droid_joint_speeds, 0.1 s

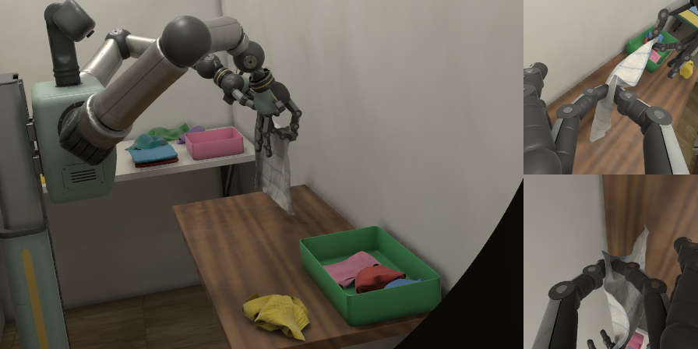R joints 137 40 -116 114 -65 13 -15, 573 -158 277, 42 14 -90, -90 2 -42, 0, tips 0 -9 146, 23 78 145, 0 8 148, -23 89 140. L joints 132 55 -124 121 -17 10 -151, 567 56 310, 42 -77 -49, -81 -56 18, 0, tips 0 7 145, 23 -78 145, 0 -7 149, -23 -88 141. Torso joints 648. Base. Camera -3 -1859 686, 27 92 -27, 95 -30 -9

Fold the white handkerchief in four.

[0.07, -0.17, 0.00, -0.08, -0.16, 0.05, 0.04, 1.00, 0.000, 0.000, 0.000, 0.000, 0.000, 0.000, 0.000, 0.000, 0.000, 0.000, 0.000, 0.000, -0.10, 0.02, -0.05, -0.05, 0.17, 0.06, -0.52, 1.00, 0.000, 0.000, 0.000, 0.000, 0.000, 0.000, 0.000, 0.000, 0.000, 0.000, 0.000, 0.000, 0.000, 0.000, 0.000, 0.00]
